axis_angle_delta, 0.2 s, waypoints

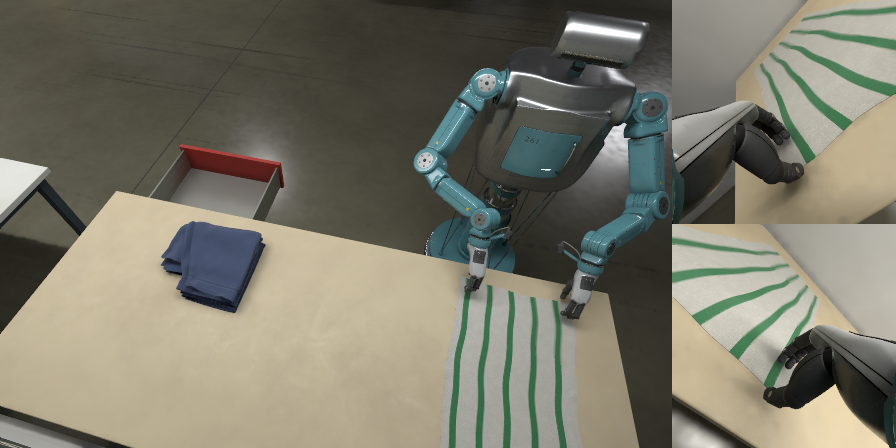R 558 -148 845, 0 0 -100, 100 1 0, 44, tips 16 17 124, 21 76 126, 4 76 126. L 571 144 847, 0 0 -100, -100 -1 0, 43, tips 15 -18 124, 21 -76 125, 4 -76 125. Base. Camera 1261 -431 1951, -58 -15 -80, -26 97 1

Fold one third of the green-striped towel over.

right position: 0.0 0.0 -0.7; rotation: 0.08 -0.94 -0.33 0.1; gripper: 4.5; thumb: 0.0 0.0 0.0; index: 0.0 0.0 0.0
left position: 0.0 0.0 -0.7; rotation: -0.32 -0.92 0.24 0.1; gripper: 4.3; thumb: 0.0 0.1 0.0; index: 0.0 0.0 0.0; middle: 0.0 0.0 0.0
